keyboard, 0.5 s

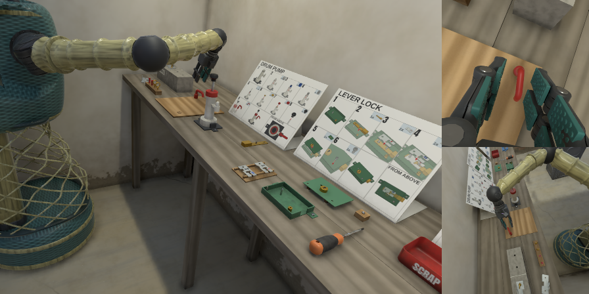R -59 361 1469, -28 89 36, 80 1 60, 34. Camera 1348, 6 45 89, 99 -13 0

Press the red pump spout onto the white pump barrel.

> a8 f40 w30 q8
